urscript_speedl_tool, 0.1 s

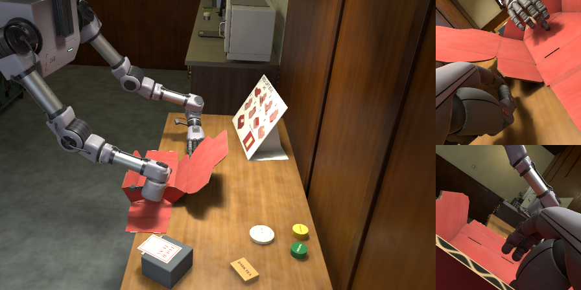R -199 949 1395, -4 81 58, 5 -58 81, 48, tips 17 17 124, 23 80 126, 5 80 125, -14 81 122, -35 81 109. L -68 976 1642, 4 94 -34, -11 34 93, 0, tips 33 -78 95, 26 -110 121, 5 -40 64, -11 -37 58, -27 -36 55. Base. Camera 1763, 2 49 87, 100 -5 0

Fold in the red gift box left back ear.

speedl(in_tool([0.000, 0.000, 0.000, 0.00, 0.00, 0.00]), a=5) # right
rq_move(70) # right
set_thumb([0.000, 0.000, 0.000]) # right
set_index([0.000, 0.000, 0.000]) # right
set_middle([0.000, 0.000, 0.000]) # right
set_ring([0.000, 0.000, 0.000]) # right
set_little([0.000, 0.000, 0.000]) # right
speedl(in_tool([0.119, 0.006, -0.022, 0.00, 0.00, 0.00]), a=5) # left
rq_move(255) # left
set_thumb([0.000, 0.000, 0.000]) # left
set_index([0.000, 0.000, 0.000]) # left
set_middle([0.000, 0.000, 0.000]) # left
set_ring([0.000, 0.000, 0.000]) # left
set_little([0.000, 0.000, 0.000]) # left
set_base([0.000, 0.000, 0.00])
